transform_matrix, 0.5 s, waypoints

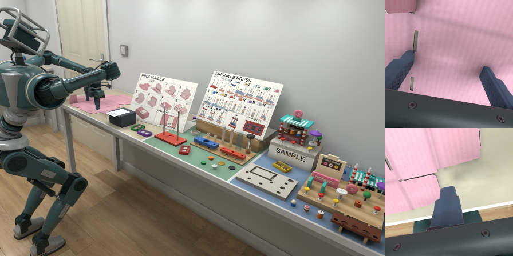R 386 -93 45, 1 0 -100, 0 -100 0, 0. L 490 144 15, 1 0 -100, -1 -100 0, 96. Base. Camera -488 -1514 600, 74 55 -39, 62 -78 7
right matrix: 1.000 0.001 0.006 0.386 0.001 -1.000 -0.002 -0.093 0.006 0.002 -1.000 0.045; gripper: 0.000
left matrix: 1.000 -0.006 0.009 0.490 -0.006 -1.000 0.001 0.144 0.009 -0.001 -1.000 0.015; gripper: 0.096
base: 0.000 0.000 0.000

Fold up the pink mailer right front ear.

right matrix: 1.000 0.002 0.005 0.388 0.002 -1.000 -0.001 -0.080 0.005 0.001 -1.000 0.012
left matrix: 1.000 -0.006 0.003 0.490 -0.006 -1.000 0.000 0.144 0.003 0.000 -1.000 -0.002
